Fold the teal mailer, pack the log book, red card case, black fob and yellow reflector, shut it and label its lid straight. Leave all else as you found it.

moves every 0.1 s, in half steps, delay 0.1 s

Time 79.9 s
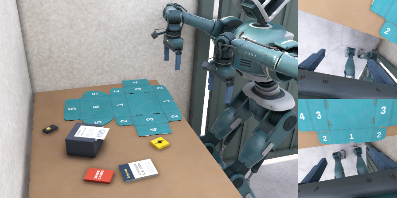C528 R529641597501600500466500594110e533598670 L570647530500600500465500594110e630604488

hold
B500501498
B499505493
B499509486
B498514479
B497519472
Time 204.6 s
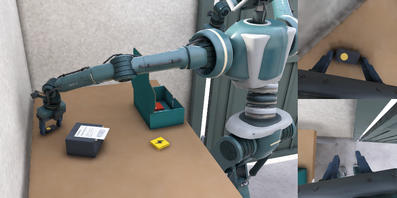C528 R579638656482594529585500552042e659567659 L399691535481597515561500579072e478611513

hold
L500502500500500500496
hold
L500502500500500500496
hold
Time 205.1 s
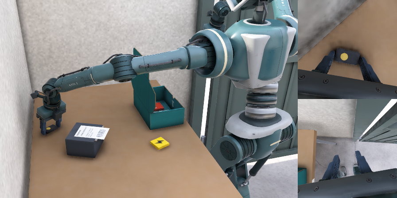C528 R579638656482594529585500552042e659566659 L399691535481597515561500579060e478611513

L500502500500500500496
hold
L500502500500500500496
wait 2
L500492500
L500478500
L502450504500498500500
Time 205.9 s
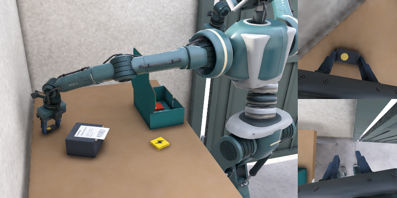C528 R579638656482594529585500552042e659567659 L399690535481597515561500579057e478610512

L508424512
L520408529500496500500
L533408545500494500500
L544424563500492500500
L554448579498492499500
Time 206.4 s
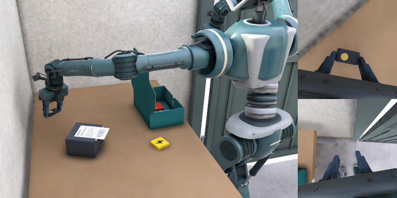C528 R579638656482594529585500552042e659566659 L404669542480597514558500581057e482604501

L563472591500490497500
L567490597501488498500
L571498600501488498500
L571500603500488500500
Re500502500 L571502603500488500500e486488543
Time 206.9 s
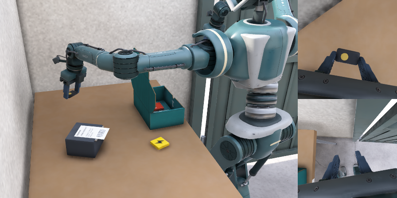C528 R579638656482594529585500552042e659566659 L422663567479597512550500587057e480603505

L572502601501488498500e485486550
L572498601501488498500e484486560
L572500601501488498500e485488568
L571502600500488500500e488486574
L571500600500488500500e492484582
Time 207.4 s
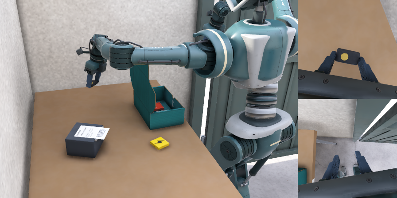C528 R579638656482594529585500552042e659567659 L441664595478597509540500592057e476599522

L572500601501488498500
L572500601501488498500
L580500592500488500500
L587500580500488500500
L597498568503490500500e515486570
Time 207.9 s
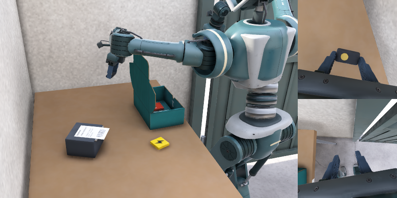C528 R579638656482594529585500552042e659567659 L458664618477597507530501595057e476598542

L606500554503490500500
L608498545500488500500
L602500540498488499500
L578500531501492498500
L552500519501496498500
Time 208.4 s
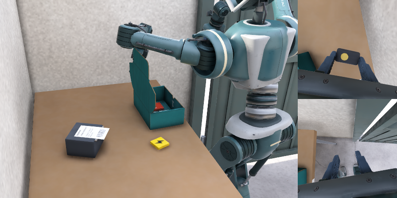C528 R579638656482594529585500552042e659567659 L485663633476597505520500598057e481596560

L525500508
hold
L500500500
hold
B499500501
B495497508
